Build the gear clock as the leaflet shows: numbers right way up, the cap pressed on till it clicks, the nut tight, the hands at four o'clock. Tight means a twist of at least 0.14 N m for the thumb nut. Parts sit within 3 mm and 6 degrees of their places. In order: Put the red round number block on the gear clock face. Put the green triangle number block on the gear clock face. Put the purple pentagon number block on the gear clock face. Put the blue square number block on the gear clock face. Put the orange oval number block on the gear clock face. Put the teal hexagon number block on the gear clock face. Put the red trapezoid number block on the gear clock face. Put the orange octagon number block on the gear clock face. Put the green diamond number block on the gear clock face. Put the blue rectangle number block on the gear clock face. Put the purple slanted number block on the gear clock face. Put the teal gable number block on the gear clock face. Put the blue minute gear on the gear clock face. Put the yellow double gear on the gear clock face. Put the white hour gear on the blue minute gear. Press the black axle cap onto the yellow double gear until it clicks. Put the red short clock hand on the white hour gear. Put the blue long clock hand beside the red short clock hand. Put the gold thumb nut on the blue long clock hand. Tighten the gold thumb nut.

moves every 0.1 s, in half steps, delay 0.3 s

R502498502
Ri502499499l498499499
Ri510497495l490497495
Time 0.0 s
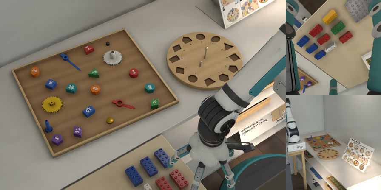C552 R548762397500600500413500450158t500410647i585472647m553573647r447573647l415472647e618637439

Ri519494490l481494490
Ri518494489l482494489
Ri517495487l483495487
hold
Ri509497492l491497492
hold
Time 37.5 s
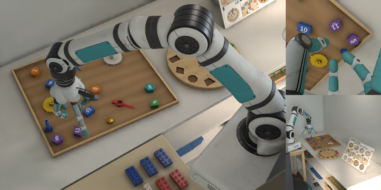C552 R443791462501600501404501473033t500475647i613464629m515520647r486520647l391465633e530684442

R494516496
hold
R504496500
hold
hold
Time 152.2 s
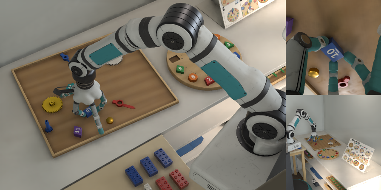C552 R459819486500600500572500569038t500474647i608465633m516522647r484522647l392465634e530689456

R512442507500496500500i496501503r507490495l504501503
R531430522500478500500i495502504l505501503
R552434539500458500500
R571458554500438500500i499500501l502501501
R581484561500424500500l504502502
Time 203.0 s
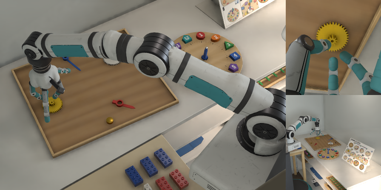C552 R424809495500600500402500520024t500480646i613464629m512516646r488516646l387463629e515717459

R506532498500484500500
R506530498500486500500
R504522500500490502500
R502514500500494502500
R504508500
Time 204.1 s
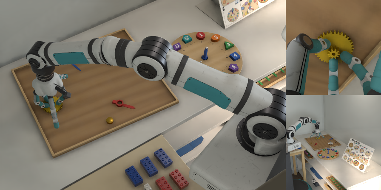C552 R425819495500600500400500504027t500478646i613464629m513517646r488517646l387463629e514721459

Rt500504500m498496500r503496500
Rt500504500r503496500
Rt500504500m497496500r503496500
Rt500504500m497497500r503496500
Rt500499500m499500500r500499500
Rt500504498i499500501m498497498r502497498l501500501
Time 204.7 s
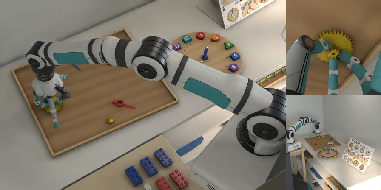C552 R425819495500600500400500504020t500482646i613464629m511514646r490514647l387463629e514721459

Rt500508495i495501504m496494495r504494495l504501503
Rt500511494i494502505m494493495r506492495l507502506
Ri494502505
R504484500i494502505m495494496l506502505
R506456500500502500500i494502505l506502505
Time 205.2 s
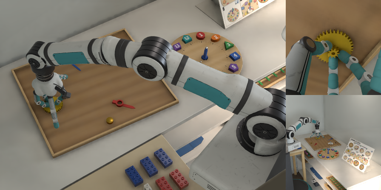C552 R425819495500600500400500504016t500483646i609465632m510513646r491512646l391465633e514721459

R520430505500504500500i494502504l506502505
R547414515500504500500i494502504l506502504
R577418525500506500500i494502504l503501502
R600438532500508500500i493502504
R612464537498508500500i493502504l503501501
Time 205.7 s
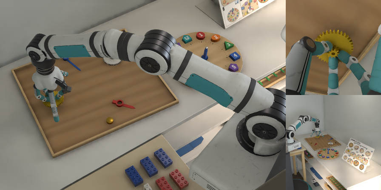C552 R431804497500600500400500506016t500484646i599468639m510513646r491512646l401468640e519709459

R618482539498508498500i494502503
R622492539500508498500i495502503l504501502
R622496539500508498500l505502503
R622498539500508498500
R620498539500510498500
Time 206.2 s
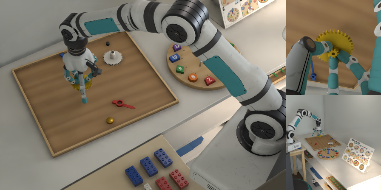C552 R463798507499600500401499514016t500484646i591471645m510513646r491512646l405469642e537684461

R620498539500510500500
R622498539500510500500
R622498539500510498500
R620498539500508498500
R620498539500508498500
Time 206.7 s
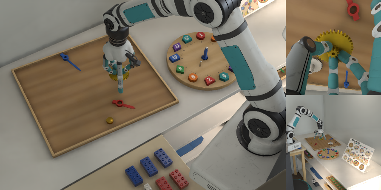C552 R492798517499600500403499522016t500484646i589471645m510513646r491512646l409471645e554673464

R620498539500510498500
R620498539500510500500
R622498539500508500500
R622500537500508498500
R620504537500508498500
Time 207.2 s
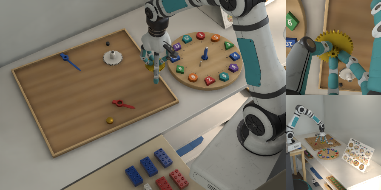C552 R529798529499600500405499532016t500484646i589471645m510513646r491512646l409471645e569667466

R614510539500506498500
R606520534500506498500
R587530527502506498500
R553538517
R524536507
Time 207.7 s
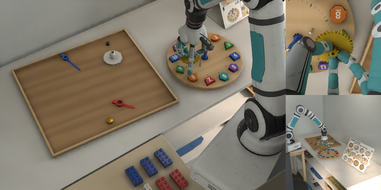C552 R560801539499600499407499538016t500484646i589471645m510513646r491512646l409471645e580666470

R508518502
hold
hold
hold
Rr506492494l501500500
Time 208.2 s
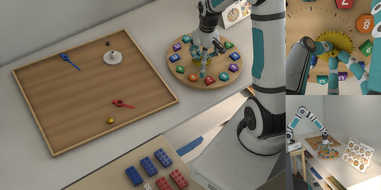C552 R565807541500600500408500539016t500484646i589471645m510513646r491512646l409471645e582669475

R500498498
R498498498
Rm495495497l501500500
hold
hold
R502500498500502500500
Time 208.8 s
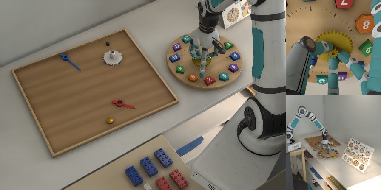C552 R564807541500600500408500539016t500483646i589471645m510512646r491512646l410471645e582669475

R500502498
R500504498500502500500
R500506498
R502508498
R502510498
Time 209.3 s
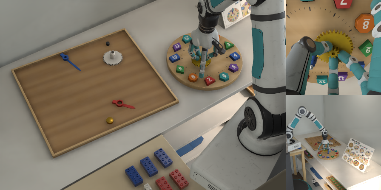C552 R564808541500600500408500540016t500483646i589471645m510513646r491512646l411471645e582669475

R502510498
R500510498
R500508498
R502508500
R502510498
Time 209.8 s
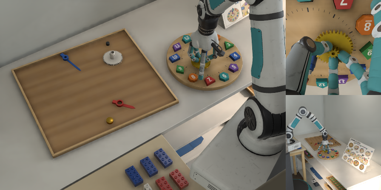C552 R564811541500600500408500540016t500484646i589471645m510513646r491512646l411471645e581670477

R502510498
R500510498
R500508498
R502508498
R502510498
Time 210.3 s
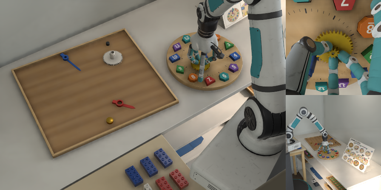C552 R564814541500600500408500540016t500484646i589471645m510513646r491512646l411471645e581672479

hold
hold
hold
hold
Rt500506497m497497498r503496497
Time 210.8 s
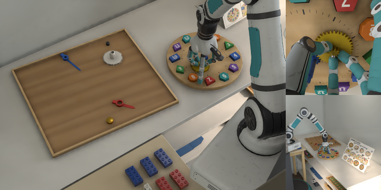C552 R564816541500600500408500540019t500482646i589471645m510514646r490513646l411471645e580673480

Rt500501500m499499500r501499500
Rt500499500m500501500r500501500
Rm501501500
Rt500499500r500501500
Rt500499500m501501500r499501500
Rt500496500m503503500r497503500
Rt500495500m503504500r497504500
Rt500495500
Rm502503500r498503500
R500490500
R500466500t500497501i511496494m502503501r498503501l487496493
R496448500t500499500i523492484m500501500r500501500l476492484
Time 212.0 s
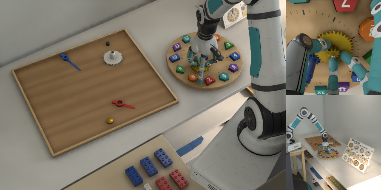C552 R564816541500600500408500540028t500477645i589471645m513517645r488517646l411471645e580673480

R480450501500502500500t500504499i519494487m497497499r502497499l482494488
R454464505500506500500t500501501i513496489m499500501r500500501l488496491
R421478511500508500500t500501500i505499496m499499500r501499500l496499497
R395488516500512500500t500499501i502499498m501501501r499501501l498499498
R383494517500514500500i503499497l499500499
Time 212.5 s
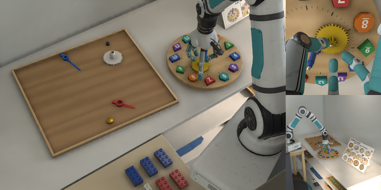C552 R561806541500600500409500541028t500478645i609464632m513518645r487517645l391464632e580669475

R379496519500516502500i502499498
R379498519500518502500
R379498517500518502500
R379498517500518502500
R379498517500518502500
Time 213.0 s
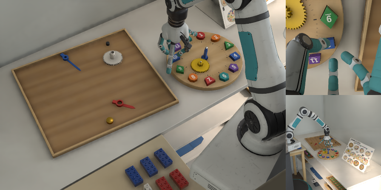C552 R530804546501600500415501553030t500477647i612464630m513518646r487518646l387463629e565676479

R379500517500516502500
R383502517502514502500
R393502516502512502500
R409506513500510502500
R437514510500506502500
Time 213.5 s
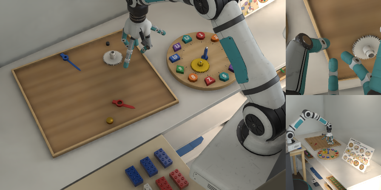C552 R496804551501600499425501566030t500477647i613463629m513518646r487518647l387463629e549691483

R466516506502504502500
R488508503
R498500500
hold
hold
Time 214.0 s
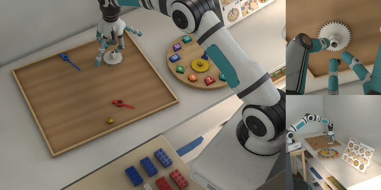C552 R477808554500600500430500572030t500477647i613463629m513518646r487518647l387463629e541702486

hold
hold
R504498500
hold
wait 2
R502506498500496500500t500501500
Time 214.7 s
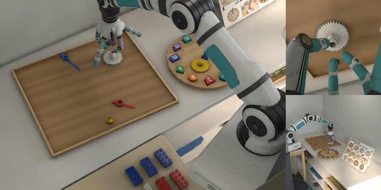C552 R478808554500600500430500571030t500477647i613463629m513518646r487518647l387463629e541702486

R504516498500494500500
R504526498500494500500
R504532498500494500500
R502530498500494500500
R502526498500494500500
R502518498
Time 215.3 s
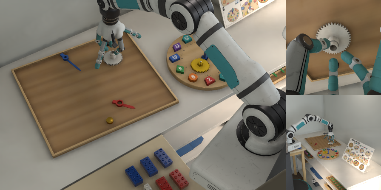C552 R478812554500600500427500568029t500478647i613463629m513518646r487518647l387463629e540705487

R502510500
R502502500
hold
hold
Rt500504500m498497500r502497500
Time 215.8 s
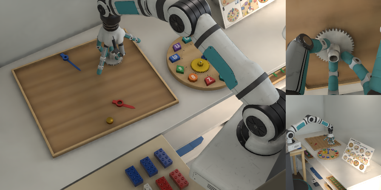C552 R478818554500600500425500566029t500478647i613463629m513518646r487518647l387463629e539707487

R502498498t500505500m497496500r503496500
Rt500505500m497496500r503496500
Rt500505500m497496500r503496500
Rt500501499m499499499r501499499
Rt500505497i499500501m497496497r503496497l502500502
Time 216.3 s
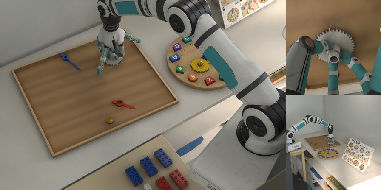C552 R478818553500600500425500566022t500482647i613463629m511515647r489515647l387463629e539707487

Rt500509494i496501504m495493495r505494495l505502505
Rt500511494i493503506m494492495r506492495l506502505
R504482500i493503506l507502506
R508456498i494502505l506502505
R530436498500498500500i494502505l506502505
R564430498i494502504l505502504
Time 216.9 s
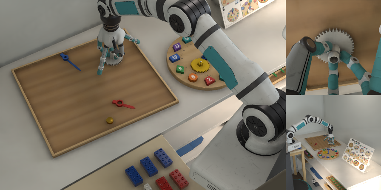C552 R478818553500600500425500566019t500484646i608465634m511514646r490514646l393465634e540706487

R594436497500496500500
R610452498i497501502l502501501
R618468497498496500500t500509495i495501503r506493496
R622476497498496500500
R622480497500496498500l504501502
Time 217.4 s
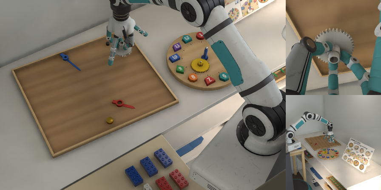C552 R494802553500600501423499564018t500484646i599468640m511514646r490514646l399467640e552688483

R622482497500496498500i497501501l505501503
R622484495498496498500i498501501l506502503
R622484495498496498500i497501501
R622484497500494500500i497501502l504501502
R622484497i497501501l504501502
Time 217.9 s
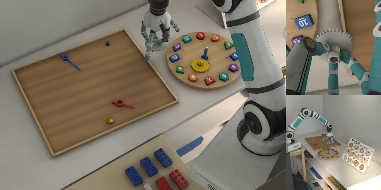C552 R531796552500600500421500561018t500484646i593470643m511514646r490514646l405469643e569674478

R616490497500498498500
R604498496500496498500
R580508497
R552520497
R528522498
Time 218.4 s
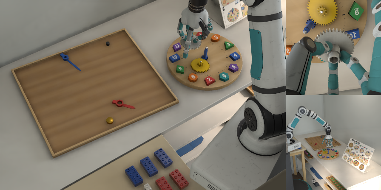C552 R560793552499600500419499558018t500484646i590471645m511514646r490514646l410471645e583668474

hold
hold
hold
hold
hold
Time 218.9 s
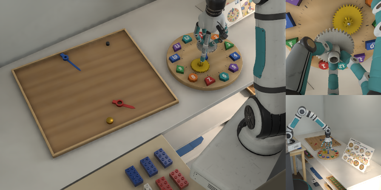C552 R570797552500600500418500557018t500484646i590471645m511514646r490514646l411471645e585669475

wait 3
R502500498502496502500
R502504498502496504500
R502508498
R502510498
R500510498
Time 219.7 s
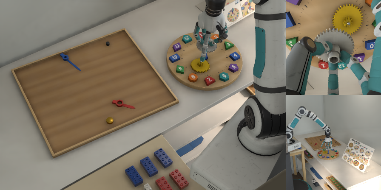C552 R570798552499600500417499556018t500484646i590471645m511514646r490514646l411471645e585669475

R500508498
R500508498
R502510498
R502510498
R502510498
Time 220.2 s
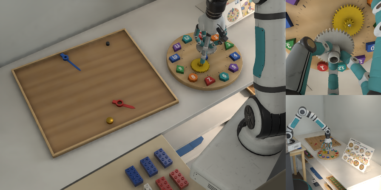C552 R570801552498600500417498556018t500484646i590471645m511514646r490514646l411471645e585670477

R500506498
R500502500
R498500500t500509496i499500501m493492495r507493495
R498500496
R500498494
